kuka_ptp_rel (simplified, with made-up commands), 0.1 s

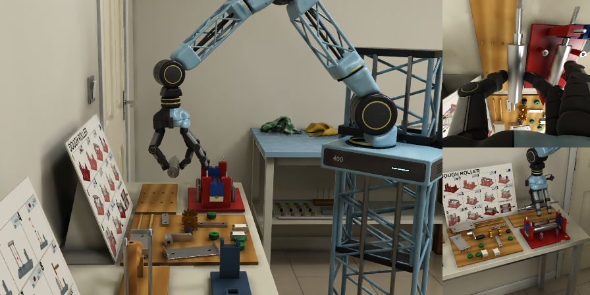R joints 56 32 19 101 -13 51 -162, 544 -434 985, -4 4 -100, -65 76 5, 29, tips 0 -28 175, 30 101 174, 0 24 178, -30 97 176. Torso joints 497. Base. Camera 1805 712 1404, -78 -59 -21, -61 79 2

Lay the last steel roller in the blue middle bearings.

PTP_REL {A1 0.44, A2 -1.78, A3 0.49, A4 2.61, A5 0.76, A6 -0.03, A7 -0.10}
GRIP(13.6)
